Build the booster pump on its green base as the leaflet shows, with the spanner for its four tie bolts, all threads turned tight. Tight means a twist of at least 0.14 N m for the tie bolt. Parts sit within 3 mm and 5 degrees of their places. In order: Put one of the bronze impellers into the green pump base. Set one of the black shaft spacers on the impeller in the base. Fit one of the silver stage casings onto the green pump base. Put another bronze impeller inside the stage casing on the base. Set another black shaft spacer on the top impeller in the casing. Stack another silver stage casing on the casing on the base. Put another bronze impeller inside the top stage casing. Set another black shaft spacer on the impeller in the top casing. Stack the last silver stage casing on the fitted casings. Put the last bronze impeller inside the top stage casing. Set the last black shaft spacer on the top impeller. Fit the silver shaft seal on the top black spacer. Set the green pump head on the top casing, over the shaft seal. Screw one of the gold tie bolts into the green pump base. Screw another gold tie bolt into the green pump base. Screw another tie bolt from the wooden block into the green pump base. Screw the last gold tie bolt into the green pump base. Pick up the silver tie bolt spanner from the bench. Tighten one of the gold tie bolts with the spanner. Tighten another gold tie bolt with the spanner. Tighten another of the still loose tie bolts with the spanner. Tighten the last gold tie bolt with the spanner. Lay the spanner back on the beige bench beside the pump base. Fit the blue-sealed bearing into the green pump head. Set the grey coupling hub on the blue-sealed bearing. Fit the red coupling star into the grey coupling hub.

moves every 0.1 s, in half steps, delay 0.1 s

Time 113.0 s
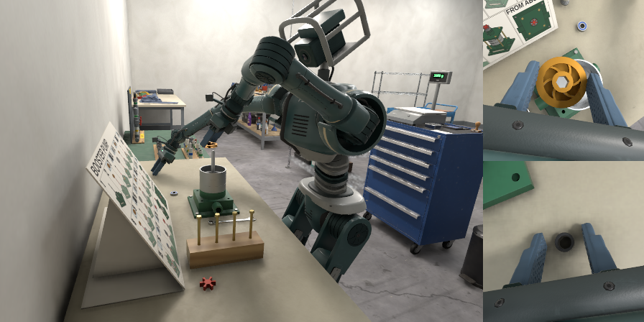C517 R399627605447581475458500591042e491543619 L474564514446581524542501591055e520494431

L513512545500504500500
L506506521
hold
hold
hold
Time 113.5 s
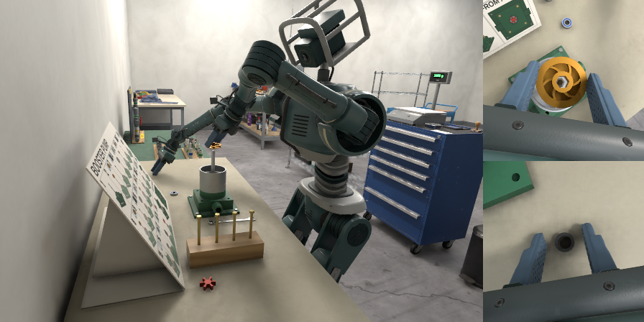C517 R399627605447581475458500591042e491543619 L476566523446581525544501590055e516496440

L500510500
L500520500
L500524500
L500520500
L502522499
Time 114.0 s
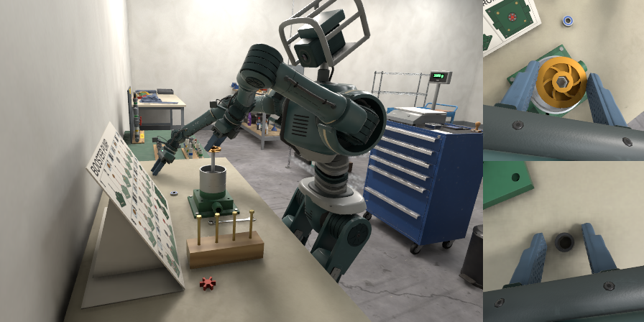C517 R399627605447581475458500591042e491543619 L476570523446581525544501590055e515498440

L500524500
L500540500
L500554500e485526510
L499564498e483534511
L502564499e483538511
